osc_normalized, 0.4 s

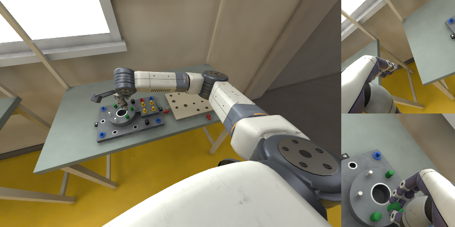R 577 -22 117, 0 0 -100, 98 21 0, 7, tips 14 33 124, 24 56 125, 5 56 125, -10 43 56, -22 42 51. L 373 399 325, 0 0 -100, -100 0 0, 96, tips 15 12 123, 21 -106 124, 4 -106 125, -13 -107 122, -28 -104 102. Base. Head -28 50. Camera 118 -36 541, 56 -30 -77, -47 -88 0

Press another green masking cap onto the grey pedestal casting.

[-0.050, 0.318, 0.000, -0.009, 0.001, 0.055, 1.00, 0.000, 0.000, 0.000, 0.000, 0.000, 0.000, 0.000, 0.000, 0.000, 0.000, 0.000, 0.000, 0.000, 0.000, 0.000, 0.000, 0.000, 0.000, 0.000, 0.000, 0.000, -1.00, 0.000, 0.000, 0.000, 0.000, 0.000, 0.000, 0.000, 0.000, 0.000, 0.000, 0.000, 0.000, 0.000, 0.000, 0.000, 0.000, 0.000, 0.000, 0.000, 0.000]
